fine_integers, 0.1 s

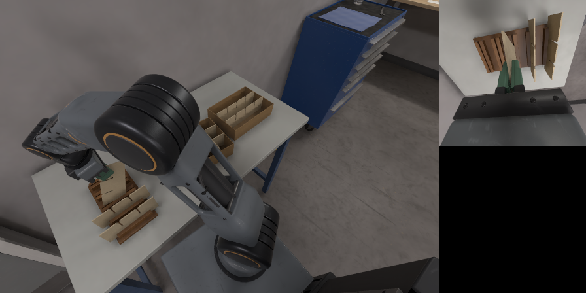R 447 217 177, 2 -20 -98, -99 -11 0, 2. Base. Camera 0 122 698, 49 -36 -79, -59 -81 0
44665,21667,17670,22355,-19988,2178,240,0,0,0

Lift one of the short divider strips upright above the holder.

44414,23820,17047,21081,-18900,4299,43,-3,1,2
